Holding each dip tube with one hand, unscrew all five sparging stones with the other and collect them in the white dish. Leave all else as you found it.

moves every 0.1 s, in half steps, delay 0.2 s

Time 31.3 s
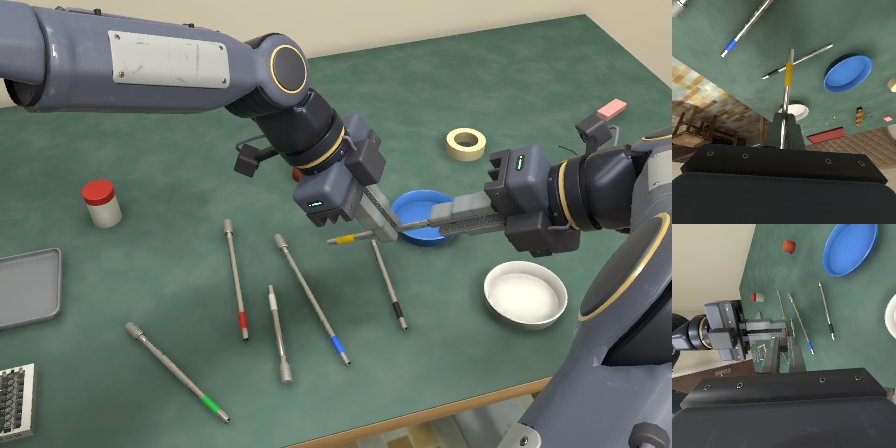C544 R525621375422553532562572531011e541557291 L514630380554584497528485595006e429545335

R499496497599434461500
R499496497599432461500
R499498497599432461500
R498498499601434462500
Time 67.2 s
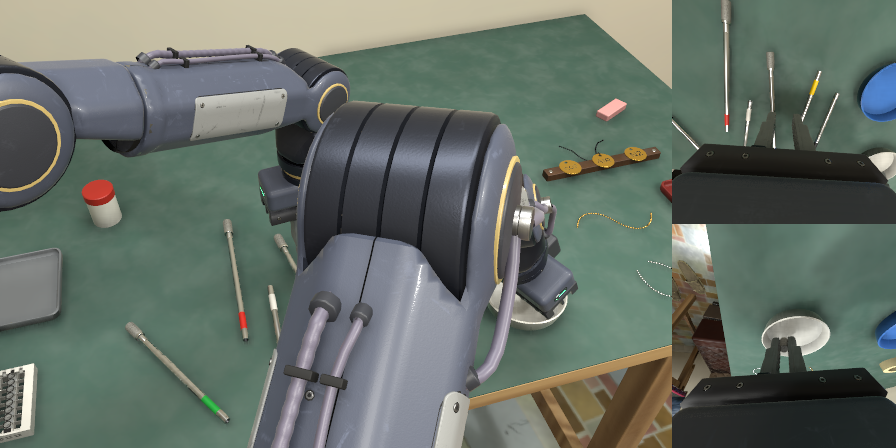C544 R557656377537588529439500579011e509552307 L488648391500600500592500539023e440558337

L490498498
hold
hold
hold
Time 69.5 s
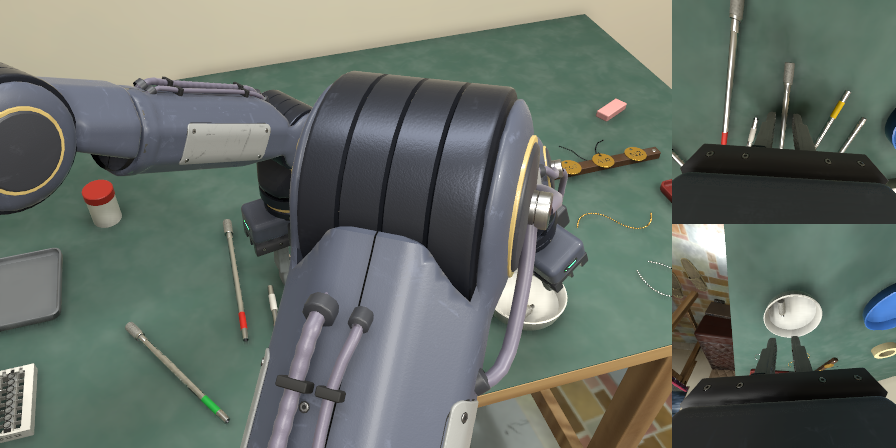C544 R557645377537588529438500579021e509546303 L485661392500600500590500543023e440564339

hold
hold
hold
hold
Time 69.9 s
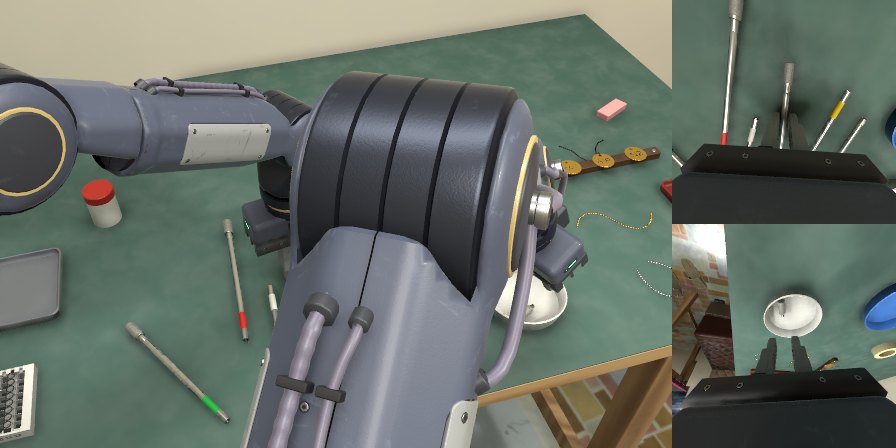C544 R557645377537588529438500579021e509546303 L485661392500600500590500543007e440564339

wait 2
R494484495507510510503 L499474497
R488468492513524524500 L499450497501506498500
R483460488521548545500 L504438495501530494500
R482462487526566560500 L510442493501556487500
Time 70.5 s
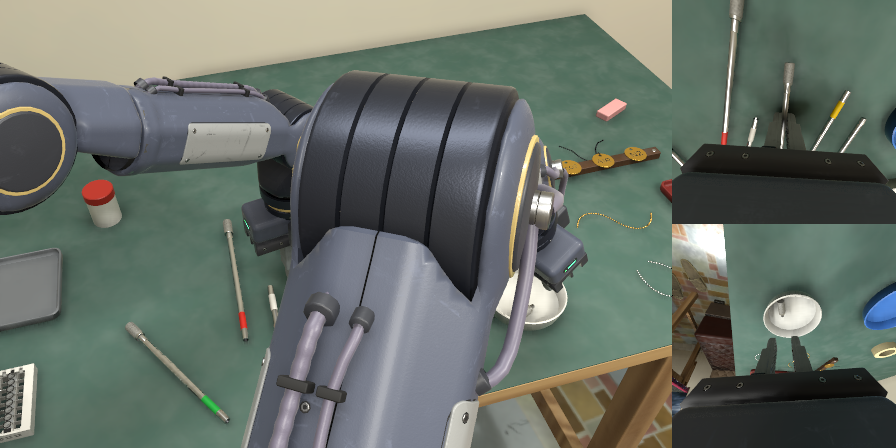C544 R556642377533589530445492583021e510543301 L485657392501600500591499542006e439561338

R479460488523576570500 L517448492504574482500
R478458490517578574500 L522454490507580479500
R478456490509580577500 L525462487509582480500
R478456490503580576500 L530466487512582479500
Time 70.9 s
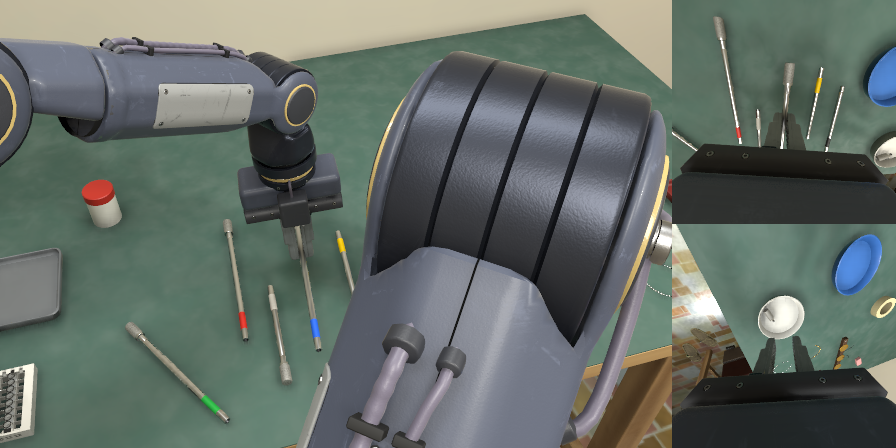C544 R553635375511593534493467594024e520539293 L488647390510600500599490503006e432554339

R476458489495578574500 L533470484514580480500
R477456487488576576500 L536470483518580480500
R477454487481572577500 L539474482521578479500
R477454487474572576500 L539476482523578478500
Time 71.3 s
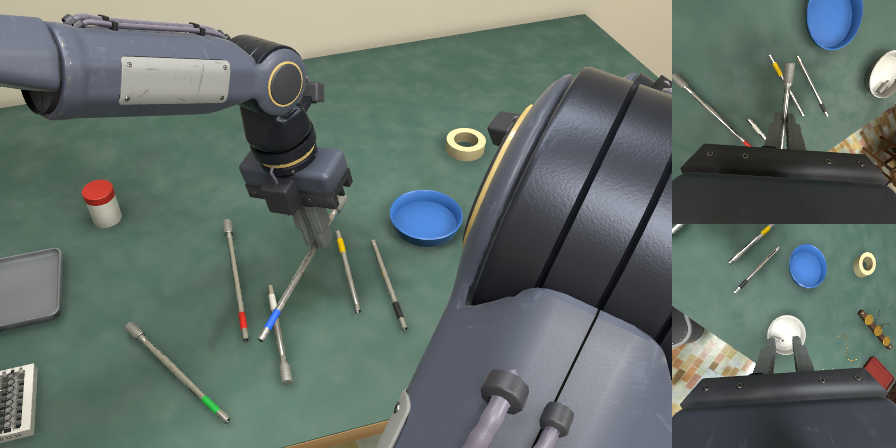C544 R548627373481591537560481577024e527539288 L495641388524597499582479447006e426552341

R472458489466568575500 L539476482525576478500
R467460491459566576500 L540476481530578478500e474514519
R460470495453560575500 L540476481532574477500
R456482500447556573500 L536478483534572478500
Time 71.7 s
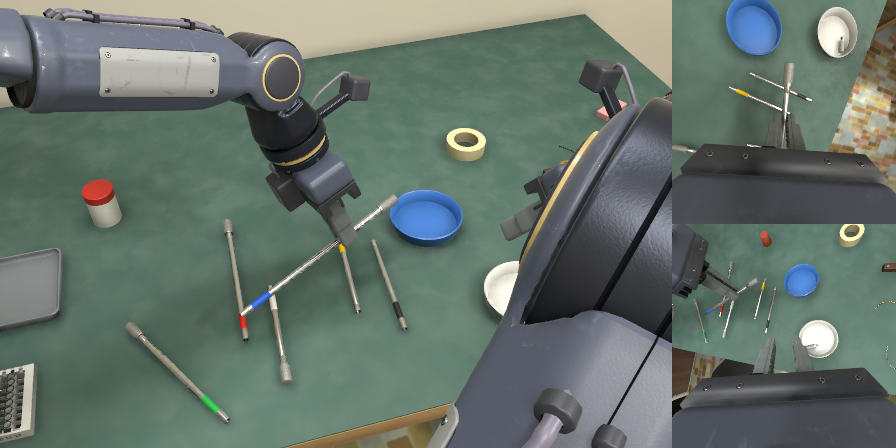C544 R543618371452580537586536536024e531543288 L503636384538593498537483409006e420553344

R456494504445548567500 L533478484532564482500
R460504506448542562500 L529480485530554483500
R470508504457530546500 L520484489524540487500
R479506502467520534500 L513488491518528490500
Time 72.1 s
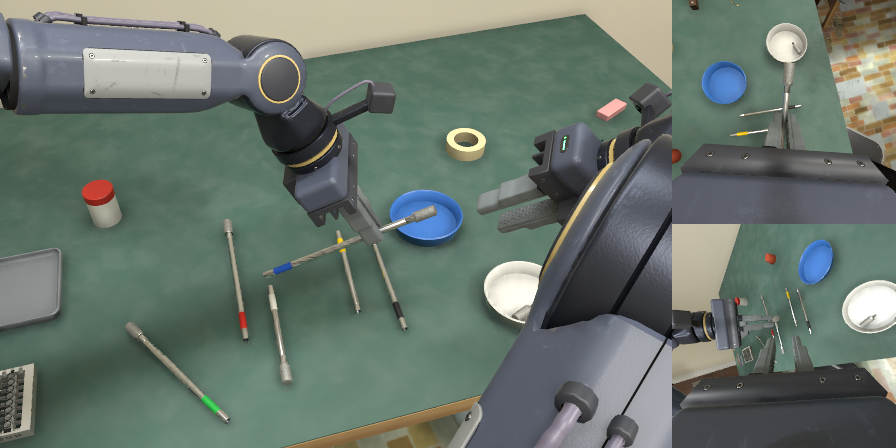C544 R535615372429562533561578484024e535550292 L511632381550587497488503401006e416555346

R487500501483510519500 L507494494509516495500
hold
hold
R498498499
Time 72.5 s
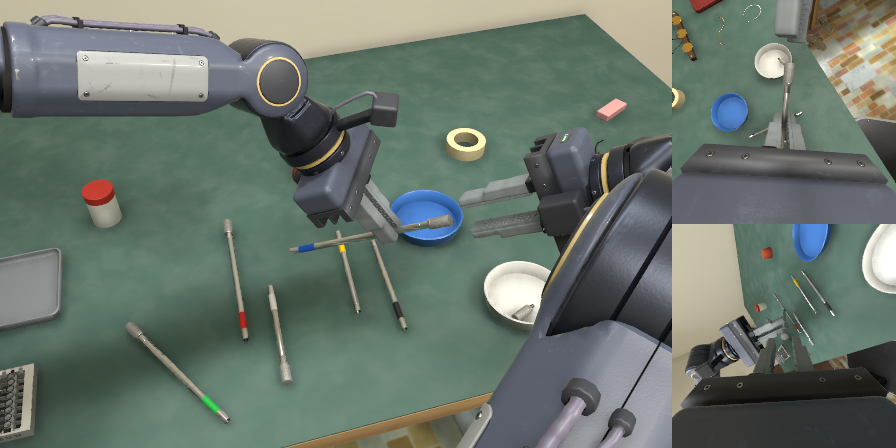C544 R532616372421553532540583462024e536554294 L514630380554584497472515405006e415556347

R496500500498500499500
R480512506495504502500
R465524510492506503500
R462526511492506503500
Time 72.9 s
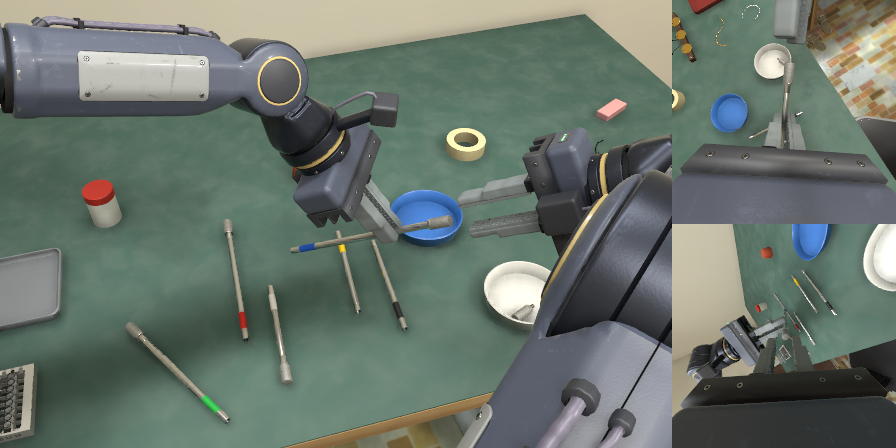C544 R531617373421553532539583460024e536554295 L514630380554584497472514405006e415556347

R472518509493504501500
R485508504
hold
hold
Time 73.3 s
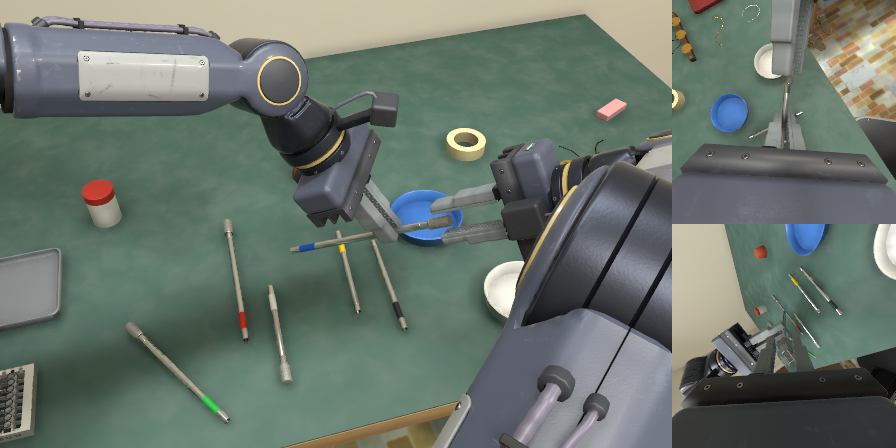C544 R525621375421553532537581455024e533555297 L514630380554584497472514405006e415556347

R499498497500500500476
hold
hold
hold
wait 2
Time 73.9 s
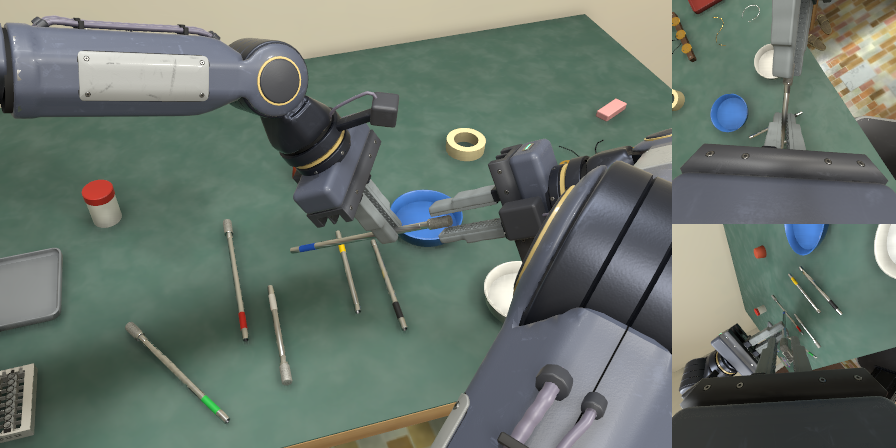C544 R525621375421553531537581455011e534555297 L514630380554584497472514405006e415556347

R496498498
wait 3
R498498499540474485500
R498498499580448468500
R499498497599434461500
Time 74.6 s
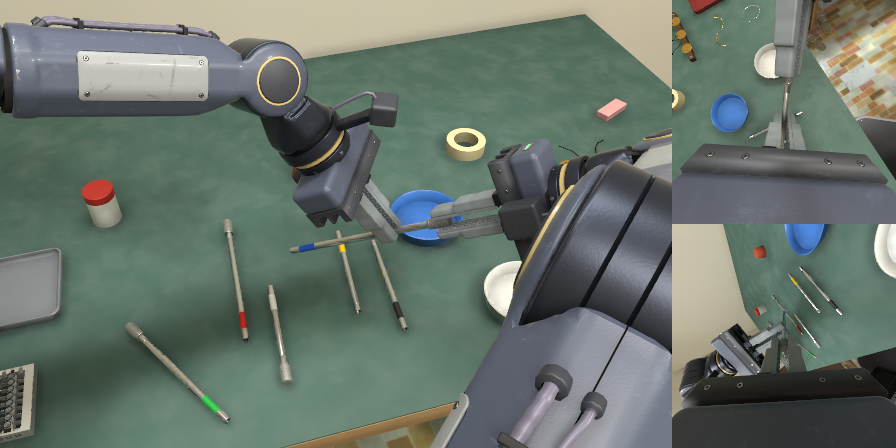C544 R525621375421553532542583465011e534555296 L513630380554584497472514405006e415556347

R499498497599434461500
R499498497599434461500
R499498497601432460500
R498498499601432460500
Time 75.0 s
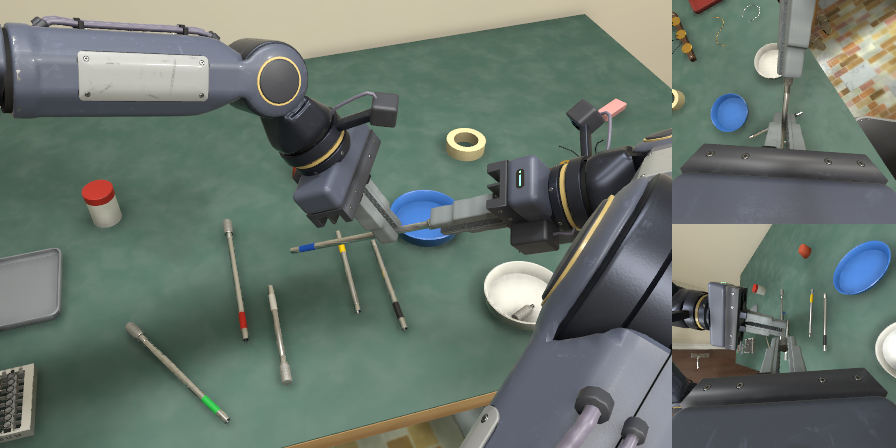C544 R525621375421553532562564546011e537555294 L514630380554584497472514405006e415556347

R498498499600434459500
R501498498600434459500
R501498498600434459500
R501498498601432460500
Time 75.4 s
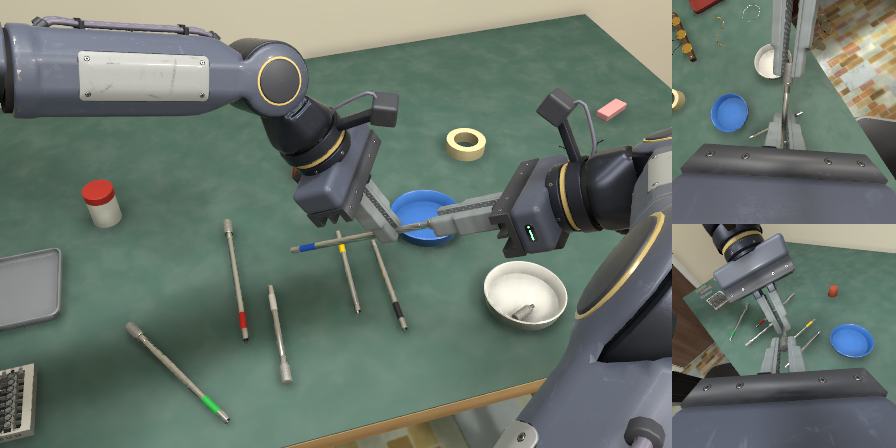C544 R525621375421553532529486595011e541557291 L514630380554584497472514405006e415556347

R498498499599434461500
R498498499600434459500
R500498500602432458500
R501498498601432460500
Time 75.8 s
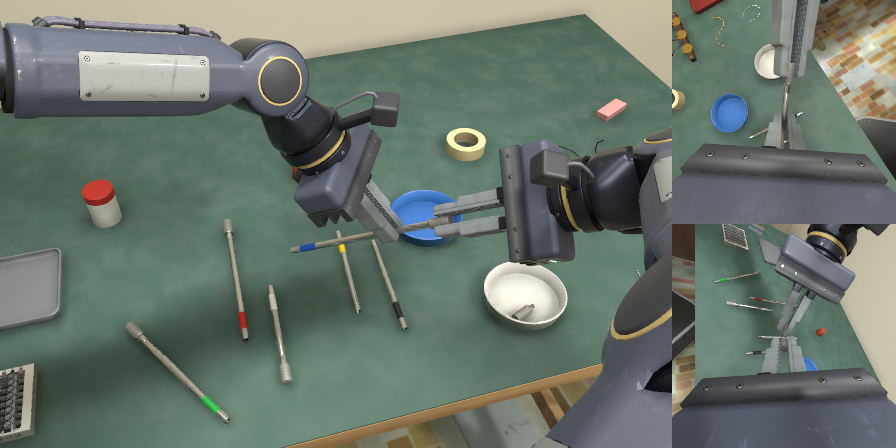C544 R525621375421553531482432571011e544558289 L514630380554584497472514405006e415556347

R501498498599434461500
R501496498600434459500
R500496500601434460500
R500496500601434460500
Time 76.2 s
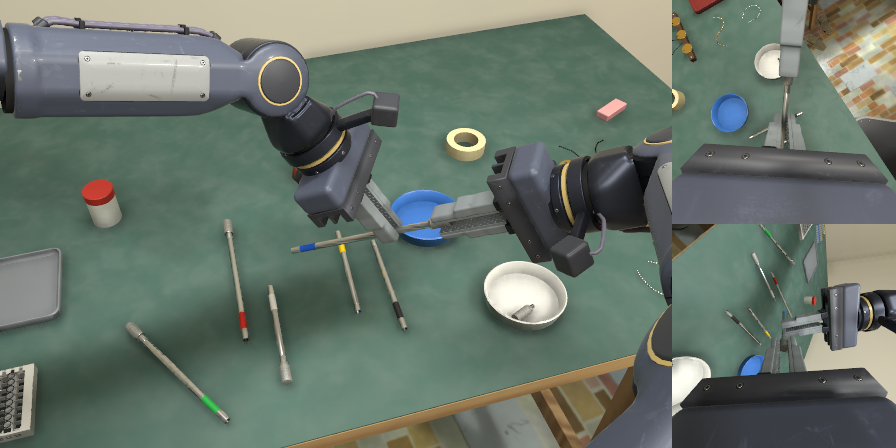C544 R525621375421553531442419494011e548561287 L514630380554584497472514405006e415556347

R501496498601434462500
R501496498599434461500
R499498497601434460500
R500496500601434460500
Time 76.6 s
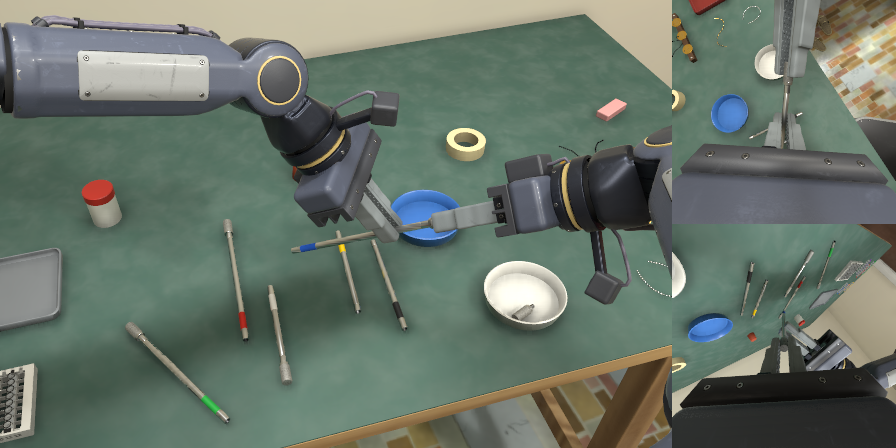C544 R525621375421553531447467422011e552565284 L514630380554584497472514405006e415556347

R501496498599434461500
R501496498599434461500
R499496497601434460500
R501496498601434460500
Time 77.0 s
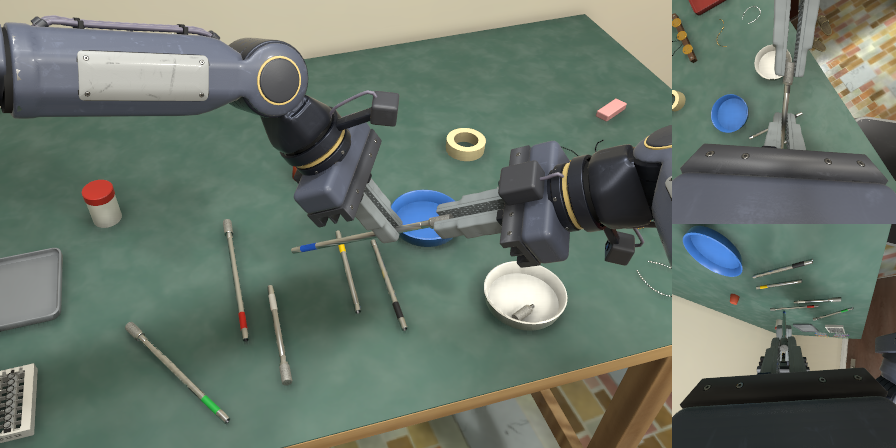C544 R525621375421553531498548413011e555569282 L514630380554584497472514405006e415556347

R501496498596436462500
R501498498559460476500
hold
R499496497504498500500
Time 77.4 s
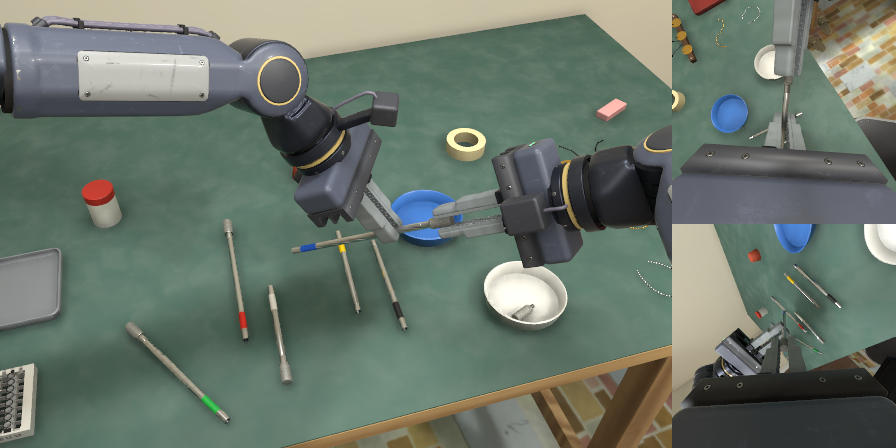C544 R525621375421553531537581454011e557573281 L514630380554584497472514405006e415556347

hold
hold
R500496500500502500510
R500496500500502500508
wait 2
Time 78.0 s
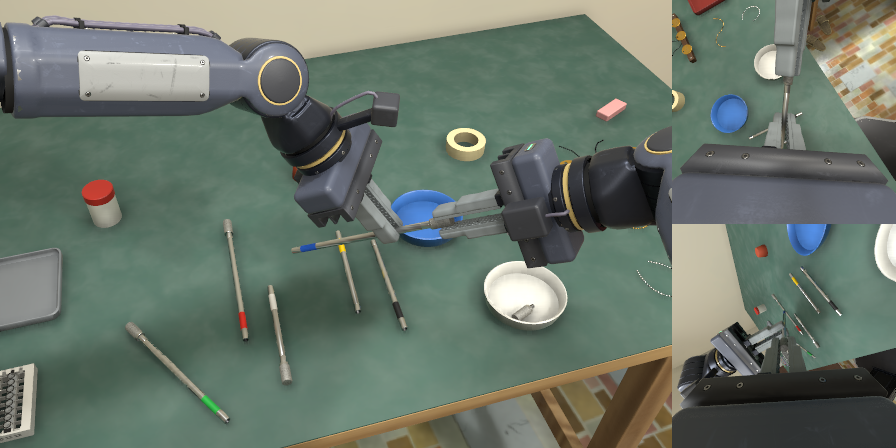C544 R525621375421553532538582457011e557573281 L514630380554584497472514405006e415556347

R497498497
hold
R497498497492504503500
R498498499460526515500
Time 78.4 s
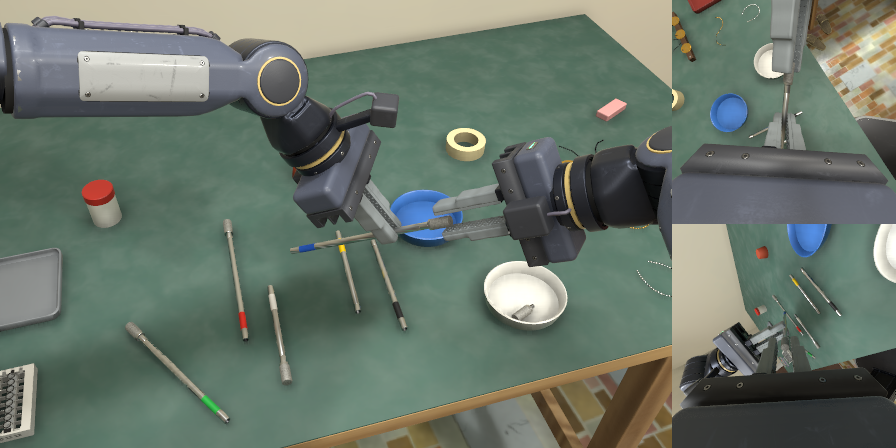C544 R526621375421553532537582456019e558573280 L514630380554584496472514405006e415556347

R496498498425550530500
R496498498404566538500
R496498498401566539500
R496498498401566539500
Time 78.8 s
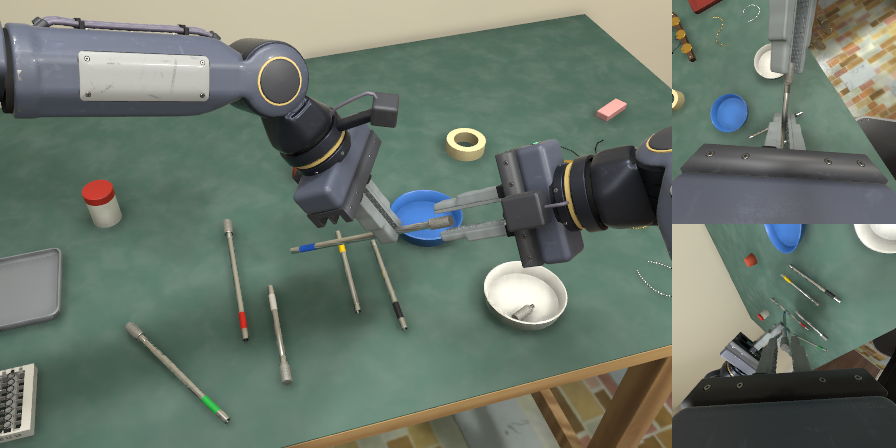C544 R526621375421553532512564424019e556570281 L514630380554584497472514405006e415556347

R496498498403566540500
R498500499400568541500
R498500499399568540500
R498498499399568540500
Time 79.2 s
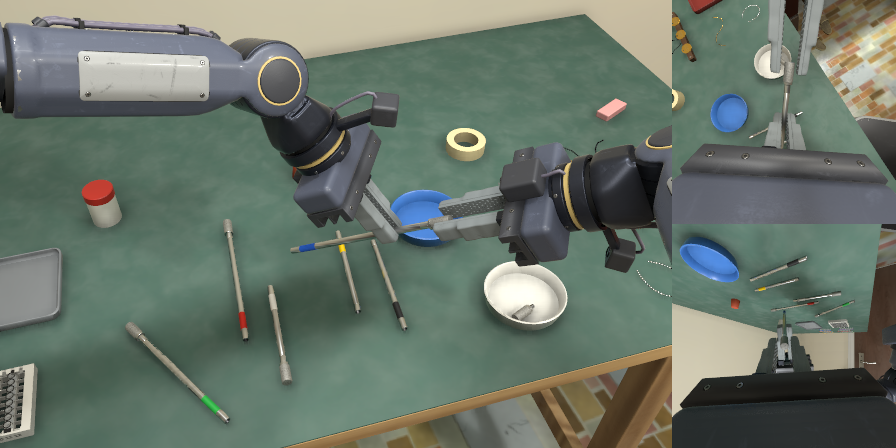C544 R525621375421553532460497408019e553566283 L514630380554584497472514405006e415556347

R496496498400568541500
R496498498401566539500
R496500498400566541500
R496498498400566541500
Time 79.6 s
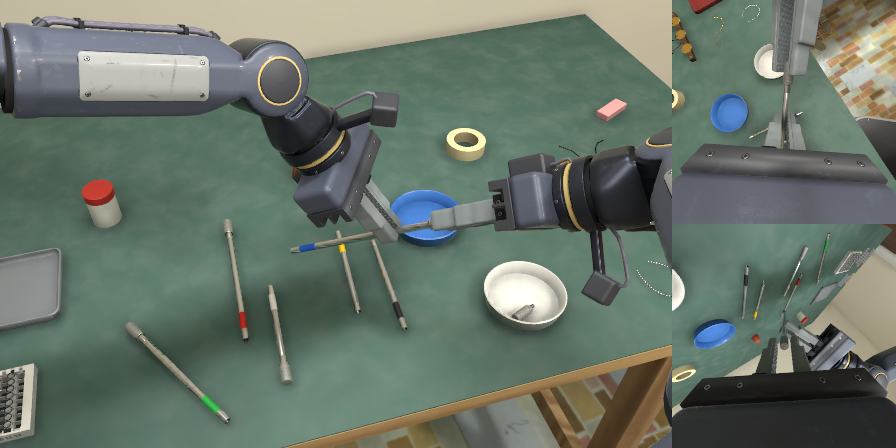C544 R525621375421553532438431462019e549562286 L514630380554584497472514405006e415556347

R499498497400566541500
R498498499401566539500
R498500499399568540500
R496498498401566539500
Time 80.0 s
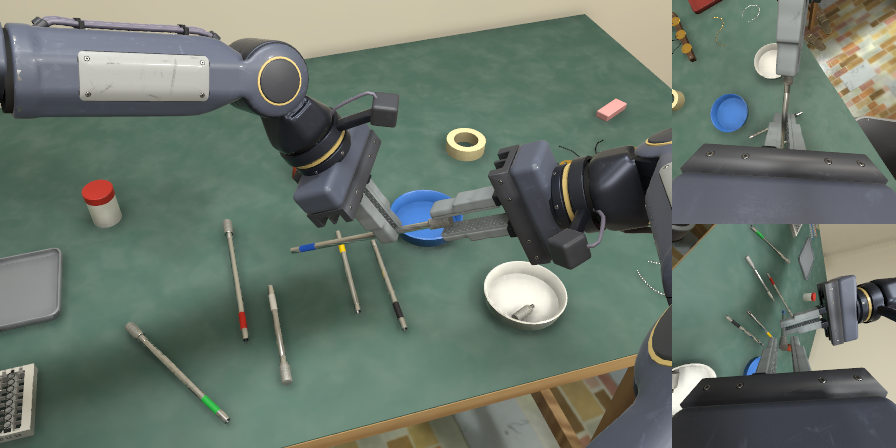C544 R525621375421553532463418544019e546559288 L514630380554584497472514405006e415556347

R496498498401566539500
R496498498401566539500
R497500497401566539500
R498500499400568541500
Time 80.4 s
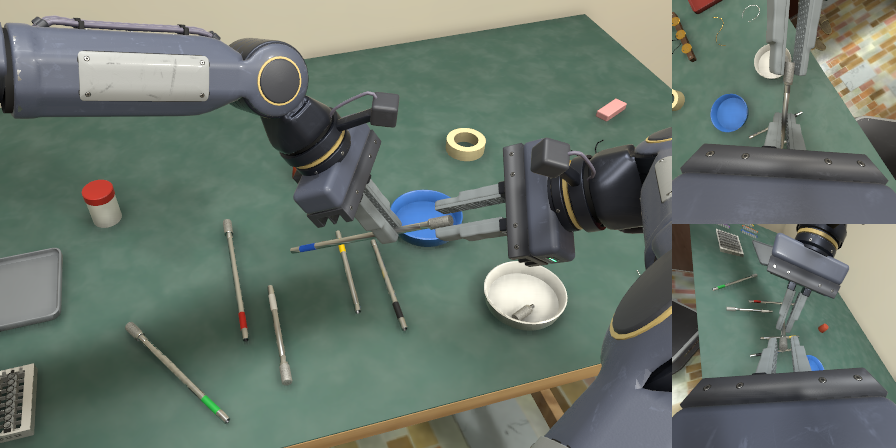C544 R525621375421553532515467593019e542557291 L514630380554584497472514405006e415556347

R498500499401568539500
R496498498399568540500
R496498498401566539500
R496498498399568540500
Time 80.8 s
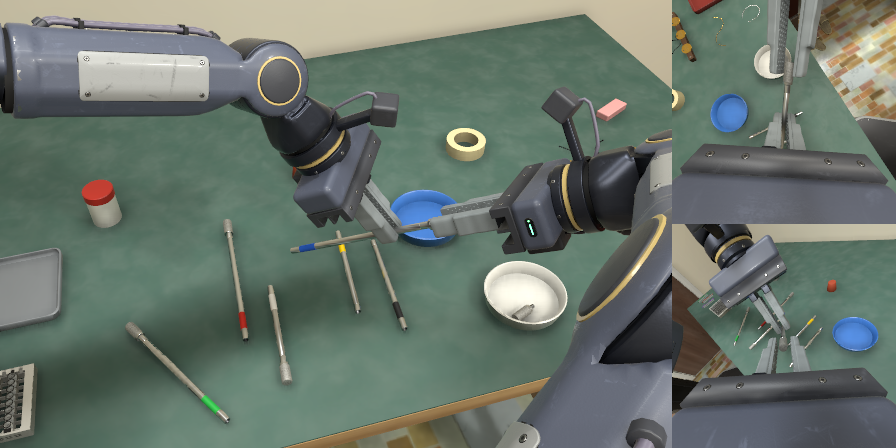C544 R525621375421553532556541572019e539556293 L514630380554584497472514405006e415556347

R498498499401568539500
R498498499401568539500
R499498497407564537481
R497500497438542525500
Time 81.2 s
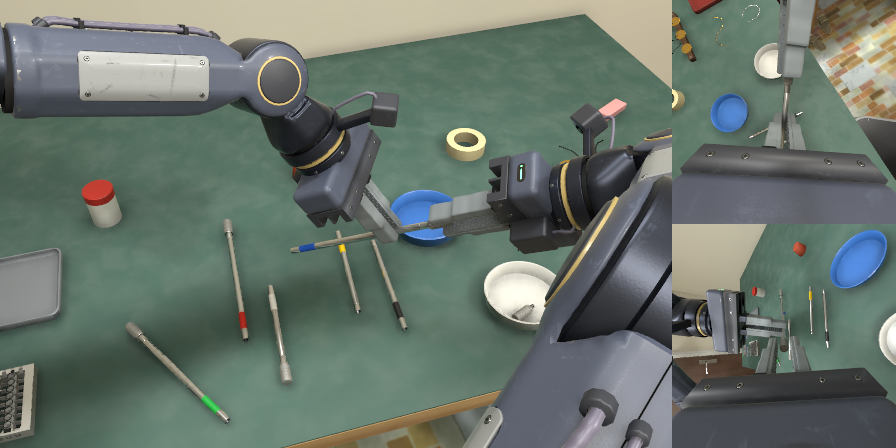C544 R525621375421553532555583497019e536555295 L514630380554584497472514405006e415556347

R496498498
hold
hold
R498498499500500500500
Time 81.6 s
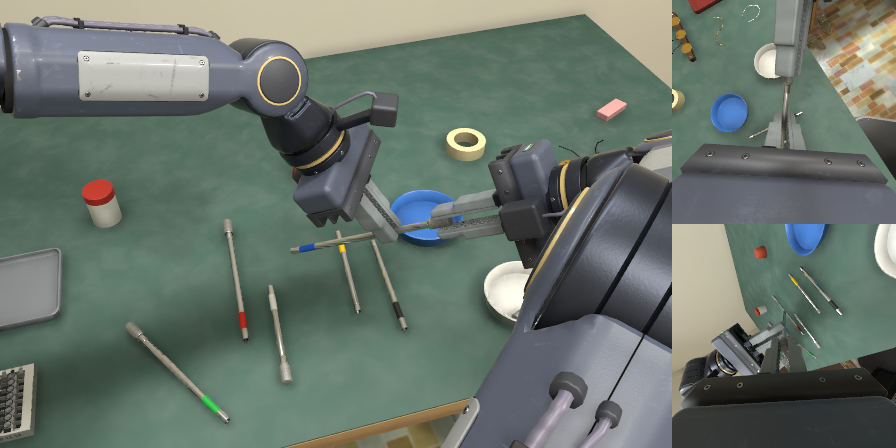C544 R525621375422553532537581455011e534555296 L514630380554584497472514405006e415556347

hold
hold
R499498497540474485500
R499498497580446468500
R499498497599434461500e511508496
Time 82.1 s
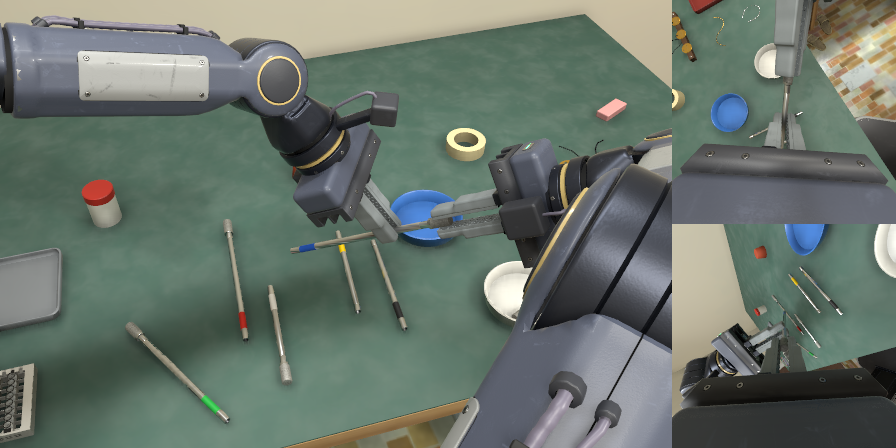C544 R525621375421553532542584464011e535555296 L514630380554584497472514405006e415556347

R498498499600432459500
R498498499599434461500
R499498497599434461500
R499498497599434461500
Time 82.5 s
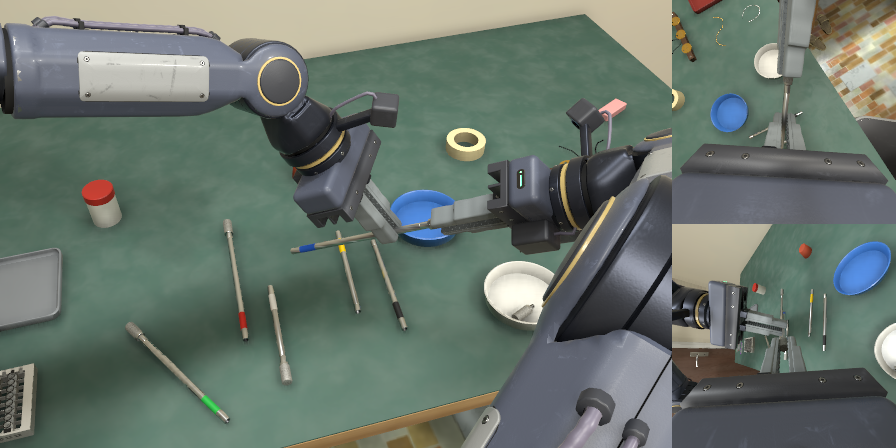C544 R525621375421553531561558555011e537556294 L514630380554584497472514405006e415556347

R501498498601432460500
R500498500601432460500
R500498500601432460500
R499498497599434461500
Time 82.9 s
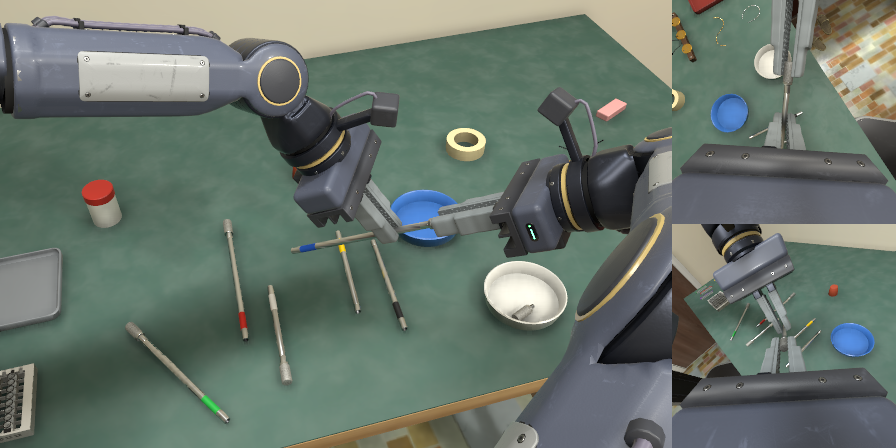C544 R525621375421553531534496594011e541557292 L514630380554584497472514405006e415556347

R499498497599434461500
R501498498601434460500
R501496498601434460500
R501496498601434460500
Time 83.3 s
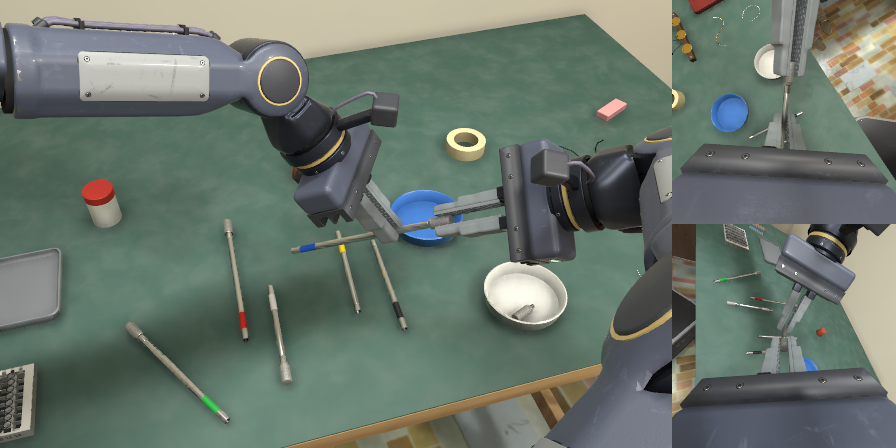C544 R525621375421553531482432571011e544559289 L514630380554584497472514405006e415556347

R500496500601432460500
R500498500602432458500
R501498498599434461500
R501496498601434460500
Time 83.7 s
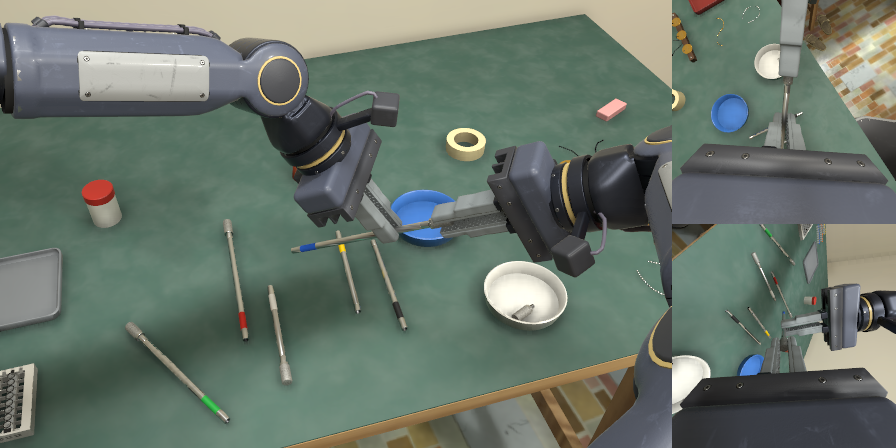C544 R525621375421553531442419494011e548561287 L514630380554584497472514405006e415556347

R501496498601432460500
R501496498601434460500
R501496498599434461500
R501496498601434462500
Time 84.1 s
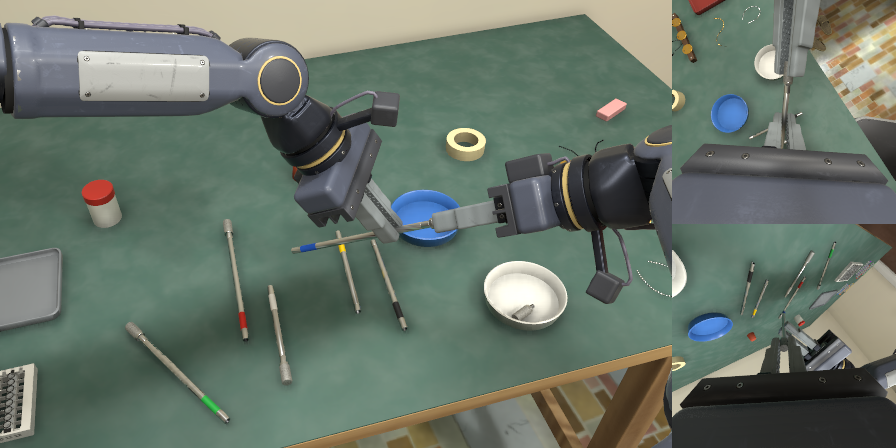C544 R525621375421553531447468422011e552565284 L514630380554584497472514405006e415556347

R501496498601432460500
R501496498599434461500
R501496498601434460500
R501498498599434461500
